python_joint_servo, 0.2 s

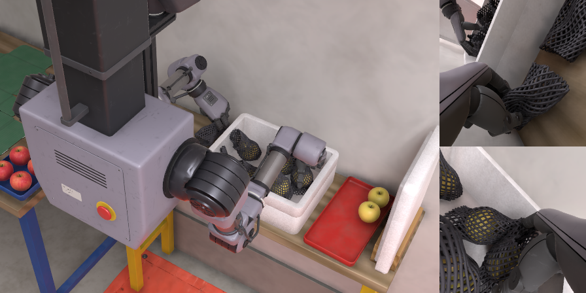R joints 20 -6 87 3 -71 -15, 590 -199 66, 0 0 -100, 97 26 0, 81, tips 15 -1 124, 25 95 126, 5 95 126, -11 40 65, -27 38 58. L joints 45 -2 47 40 -82 -113, 648 133 52, 36 -10 -93, 25 97 -1, 4, tips 15 -37 123, 21 -57 125, 5 -56 125, -12 -41 60, -27 -39 54. Torso joints 518. Base. Camera -654 -622 1376, 63 36 -69, 52 -85 3
right.servo_j([0.353, -0.112, 1.512, 0.051, -1.241, -0.260])
right.gripper.move(0.081)
right.move_thumb(0.015, -0.001, 0.124)
right.move_index(0.025, 0.095, 0.126)
right.move_middle(0.005, 0.095, 0.126)
right.move_ring(-0.011, 0.040, 0.065)
right.move_little(-0.027, 0.038, 0.058)
left.servo_j([0.785, -0.033, 0.819, 0.704, -1.437, -1.966])
left.gripper.move(0.004)
left.move_thumb(0.015, -0.037, 0.123)
left.move_index(0.021, -0.057, 0.125)
left.move_middle(0.005, -0.056, 0.125)
left.move_ring(-0.012, -0.041, 0.060)
left.move_little(-0.027, -0.039, 0.054)
torso.move(0.518)
base.move(0.000, 0.000, 0.000)

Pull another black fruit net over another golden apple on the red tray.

right.servo_j([0.375, -0.118, 1.581, 0.042, -1.332, -0.253])
right.move_thumb(0.015, -0.002, 0.124)
right.move_ring(-0.012, 0.040, 0.065)
right.move_little(-0.027, 0.038, 0.059)
left.servo_j([0.808, -0.036, 0.871, 0.717, -1.517, -1.789])
left.gripper.move(0.003)
left.move_thumb(0.015, -0.038, 0.123)
left.move_index(0.021, -0.056, 0.125)
left.move_middle(0.005, -0.057, 0.125)
left.move_ring(-0.012, -0.041, 0.062)
left.move_little(-0.027, -0.038, 0.056)
